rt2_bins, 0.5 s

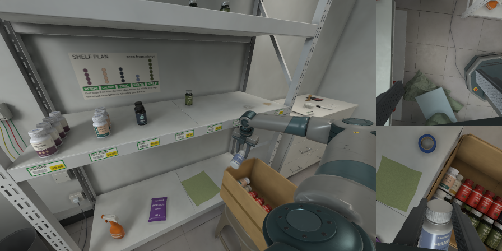R 419 -737 564, 6 -20 -98, -99 -11 -4, 42. L 503 549 1105, 0 0 -100, 0 -100 0, 128. Base. Head -40 28. Camera 123 -60 1107, 68 -57 -46, -64 -77 0

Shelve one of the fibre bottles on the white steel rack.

0 151 171 208 91 101 166 191 128 128 128 128 128 128 0 128 128 128 128 128
